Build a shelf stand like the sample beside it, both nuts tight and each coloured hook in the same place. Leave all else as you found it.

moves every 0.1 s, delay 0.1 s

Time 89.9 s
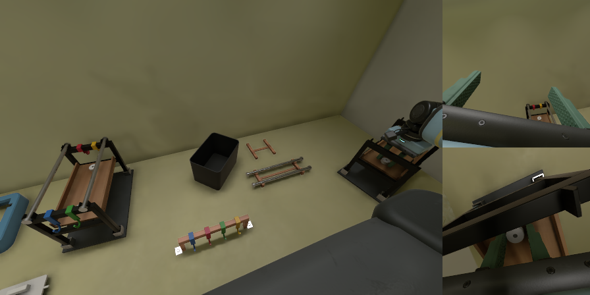C544 R659628360500600500454500589033e627557292 L377505275479507597592536517110e376531151 E480544

R500500500500449500500
R500501500500448500500
R500500500500449500500
R500500500500449500500
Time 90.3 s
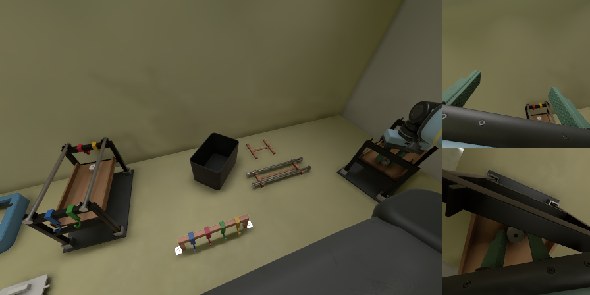C544 R659628360500600500405500530033e626557292 L377505275479507597592536517110e376531151 E480544

R500500500500449500500
R500500500500449500500
R500500500500449500500
R500500500500448500500
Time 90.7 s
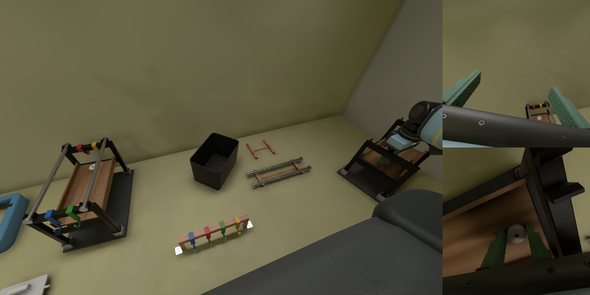C544 R658628360500600500411500455033e626558292 L377505275479507597592536517110e376531151 E480544

R500500500500448500500e500497500
R500500500500449500500
R500499500500449500500
R500500500500449500500
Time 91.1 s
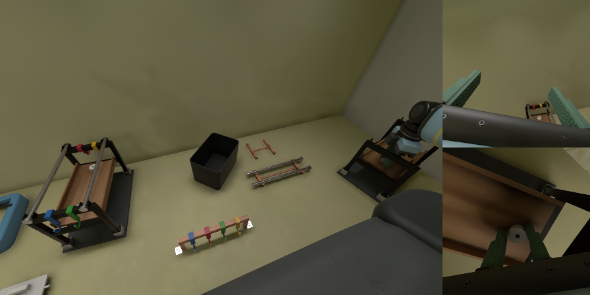C544 R658628360500600500469500405033e626557292 L377505275479507597592536517110e376531151 E480544

R500500500501449500500
R500500500500449500500
R501500500500448500500
R500500500500449500500
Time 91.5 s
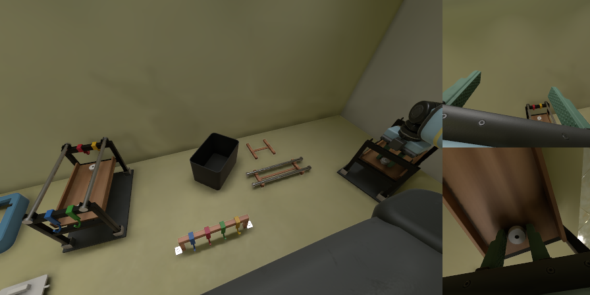C544 R658628360500600500545500411033e626557292 L377505275479507597592536517110e376531151 E480544

R500500500500453500500
R500500500500470500500
hold
hold
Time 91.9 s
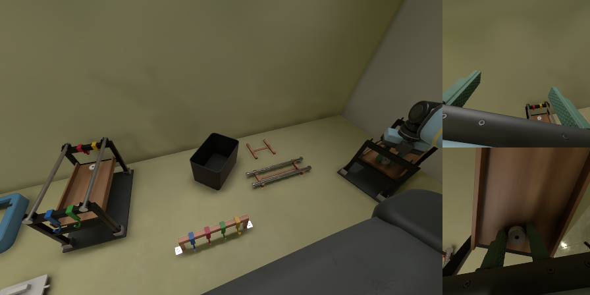C544 R658628360501600500585499448033e626558292 L377505275479507597592536517110e376531151 E480544

R500500500500500500467
hold
hold
hold
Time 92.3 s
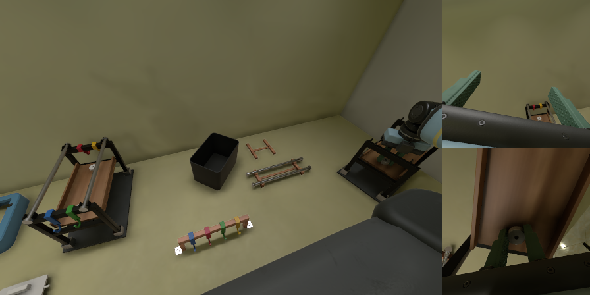C544 R658628360501600500586499448025e626558292 L377505275479507597592536517110e376531151 E480544

R500500500500504500500
R500500500500523500500e500496500
R500500500500544500500
R500500500500553500500
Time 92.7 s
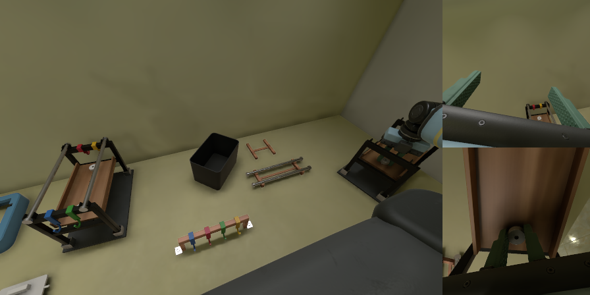C544 R659628360501600500570499429025e626557292 L377505275479507597592536517110e376531151 E480544

R500500500500555500500
R499500500500555500500
R499500500500554500500
R500500500500554500500
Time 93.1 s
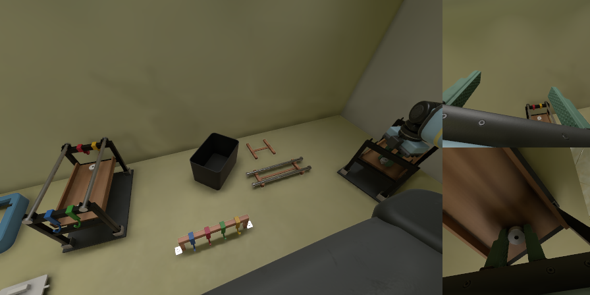C544 R659628360500600500495500400025e626557292 L377505275479507597592536517110e376531151 E480544

R500500501500555500500
R499500501500555500500
R499500501500555500500e500497500
R500500501500555500500
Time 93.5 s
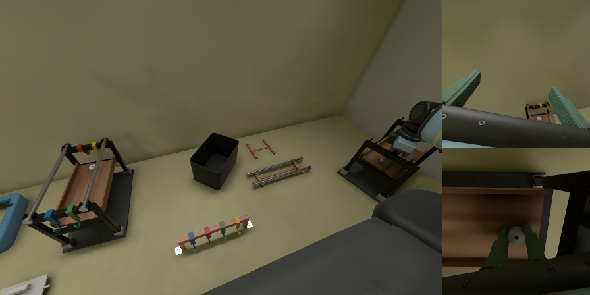C544 R658628360500600500423500436025e626558292 L377505275479507597592536517110e376531151 E480544

R500500501500555500500
R500500501500555499500
R500500501500555499500
R500500501500555499500
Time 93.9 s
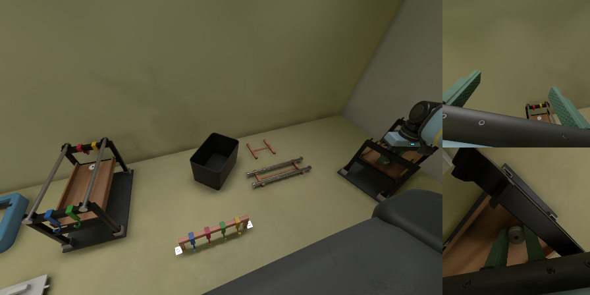C544 R658628360500600499401500514025e626557292 L377505275479507597592536517110e376531151 E480544

R500500501500555499500
R500500500501554499500
R501500500501555499500e503496499
R501500500500556500500
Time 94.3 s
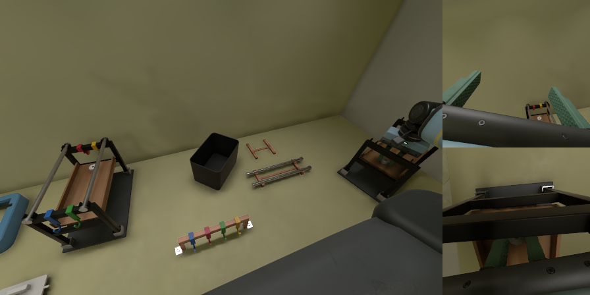C544 R658628360500600500444500583025e627557292 L377505275479507597592536517110e376531151 E480544

R501500500500555500500
R501500500500554499500
R501500500500555500500
R500500500500555500500
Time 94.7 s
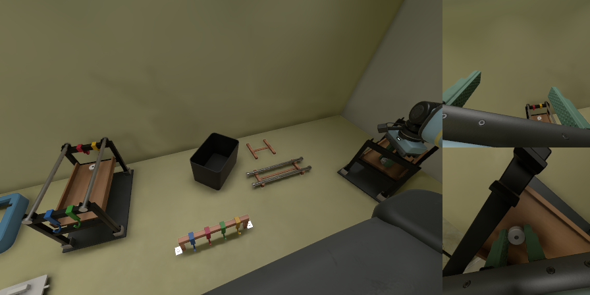C544 R658628360500600500524500597025e627557292 L377505275479507597592536517110e376531151 E480544

R500500500500555500500
R500500500500554500500
R500500499500555500500
R500501499500555500500e501497501
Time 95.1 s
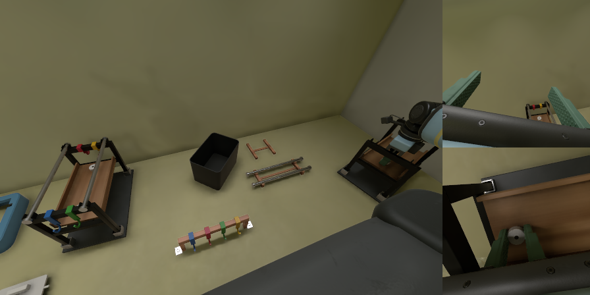C544 R658628360500600500588500548025e627557292 L377505275479507597592536517110e376531151 E480544

R500501500500551500500
R500501499500532500500
hold
hold
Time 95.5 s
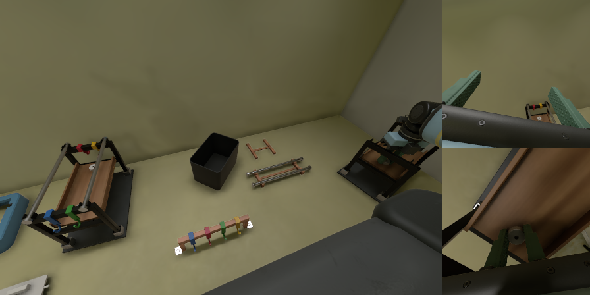C544 R658628360501600500599499489025e627556291 L377505275479507597592536517110e376531151 E480544

hold
R500500500500500500500
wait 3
R500500500500500500510
R500500500500500500508
hold
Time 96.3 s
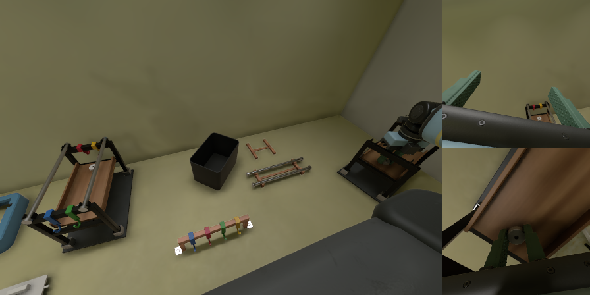C544 R659628360501600500599499489032e627556292 L377505275479507597592536517110e376531151 E480544

hold
R500500500500492500500
R500500500500472501500
R500500499500456501500
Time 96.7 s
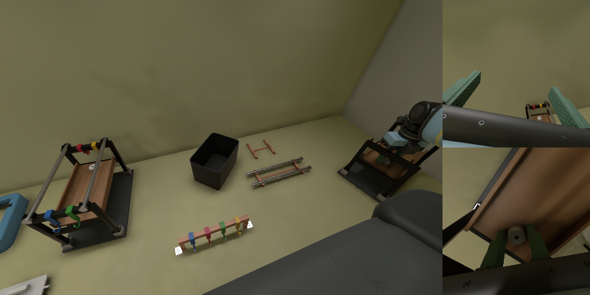C544 R658628360501600500600499494033e627556292 L377505275479507597592536517110e376531151 E480544

R499501500500449500500
R500501500500446500500
R500500500500445500500
R500500500500445500500
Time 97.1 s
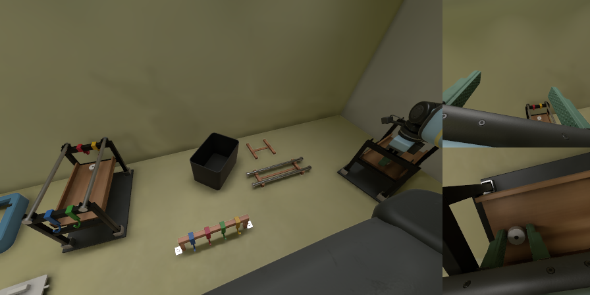C544 R658628360500600500571500570033e627557292 L377505275479507597592536517110e376531151 E480544

R500500500500445500500
R500500500500445500500
R500500500500445500500e500497500
R500500500500445500500
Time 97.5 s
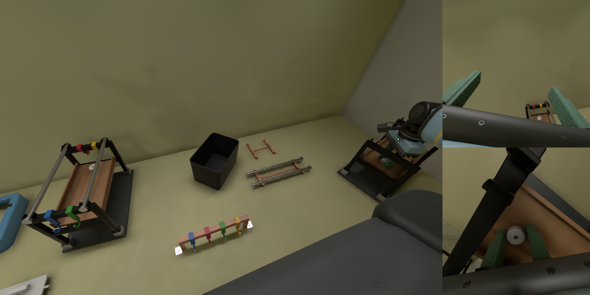C544 R658628360500600500506500600033e627557292 L377505275479507597592536517110e376531151 E480544

R500500500500445500500
R500500499500445500500
R500500500500445500500
R500500500500445500500
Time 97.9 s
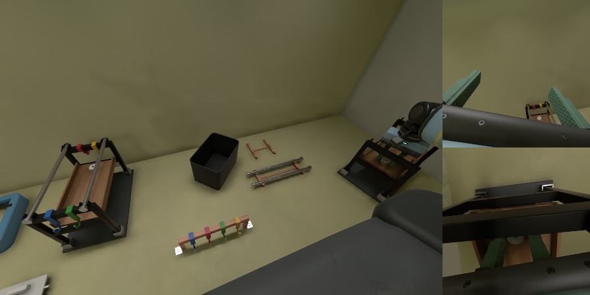C544 R658628360501600500430500571033e627557291 L377505275479507597592536517110e376531151 E480544

R500500500500445500500
R500500500500445500500
R500500500500445500500
R500500500500445500500e500498502
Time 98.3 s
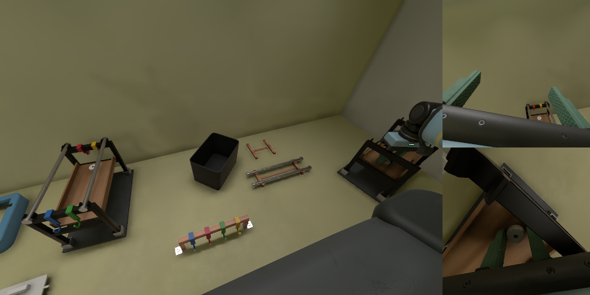C544 R658628360501600500400501496033e627557291 L377505275479507597592536517110e376531151 E480544

R500500500500445500500
R500500500500446500500
R500500500500446500500
R500500500500445500500
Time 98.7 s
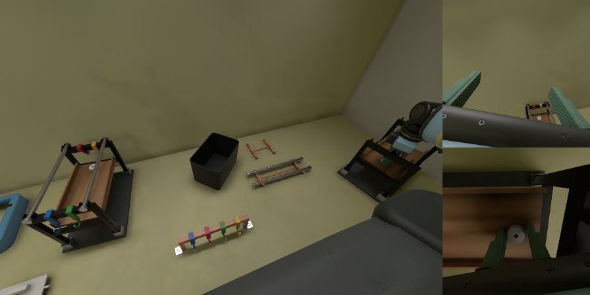C544 R658628360500600500436500423033e627557291 L377505275479507597592536517110e376531151 E480544

R500500500500445500500
R500500501500445500500
R500501500500445500500
R500500500500445500500e500497500
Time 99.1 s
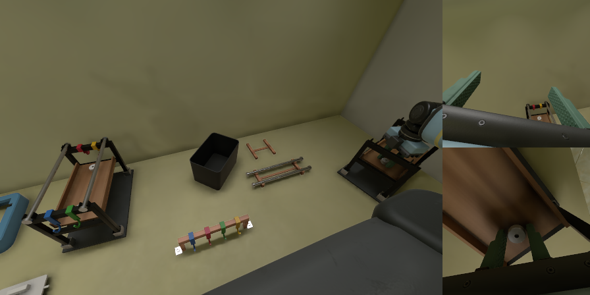C544 R658628360500600500514500401033e627557292 L377505275479507597592536517110e376531151 E480544

R500500500500445500500
R500500500500451500500
R500500500500471500500
hold
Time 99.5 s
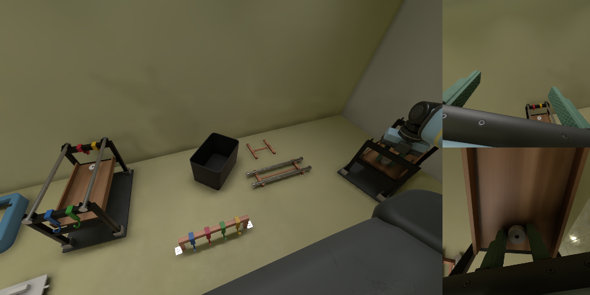C544 R658628360500600500581499442033e627557292 L377505275479507597592536517110e376531151 E480544

R500500500500499500500
R500500500500500500467
hold
hold
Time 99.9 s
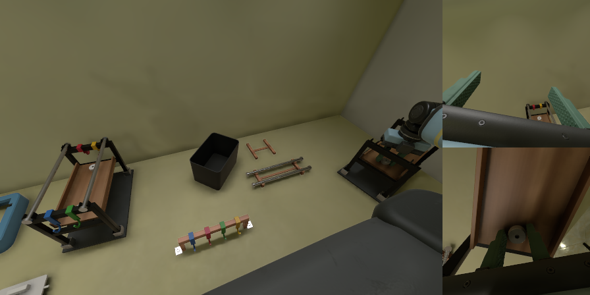C544 R658628360500600500586499448027e627557292 L377505275479507597592536517110e376531151 E480544

hold
R500500500500505500500
R500500500500525500500
R500501500500545500500
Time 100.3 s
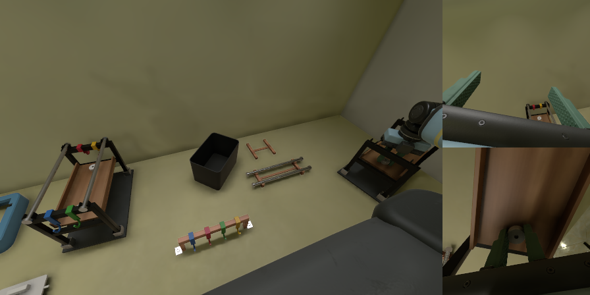C544 R658628360500600500584499446025e627557292 L377505275479507597592536517110e376531151 E480544

R500501500500553500500
R500501500500555500500
R500501500500555500500
R500501500500555500500e501497500
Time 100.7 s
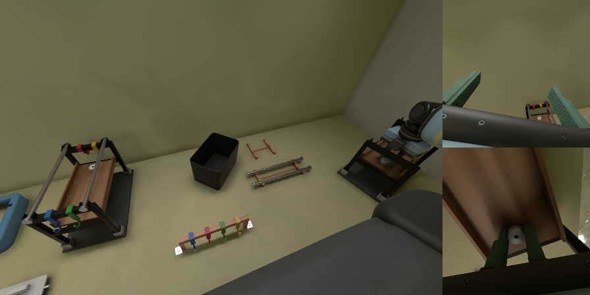C544 R658628360500600500525500403025e627557292 L377505275479507597592536517110e376531151 E480544

R500501500500555500500
R500501500500555500500
R500501500500554500500
R500501501500555500500
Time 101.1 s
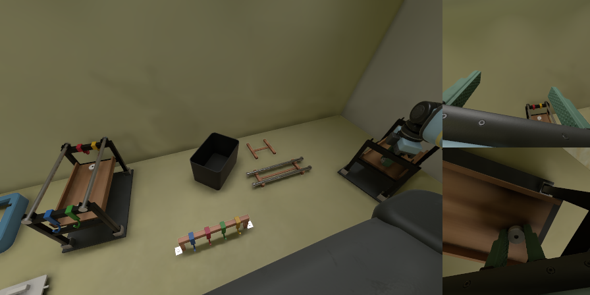C544 R658628360500600500445500417025e627557291 L377505275479507597592536517110e376531151 E480544

R500501501500555500500
R500501500500555500500
R500501500500555500500
R500501500500555500500
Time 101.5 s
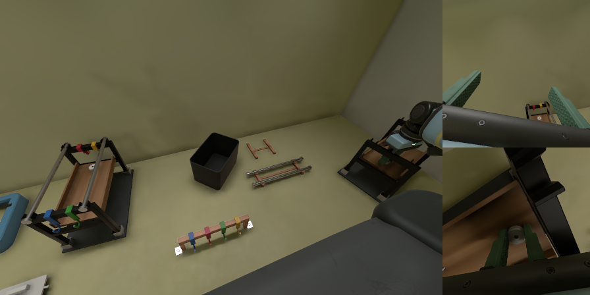C544 R658628360500600500401500485025e627557291 L377505275479507597592536517110e376531151 E480544

R500501500500554500500e500497502
R500501500500554500500
R500501500500555500500
R500501500499555500500
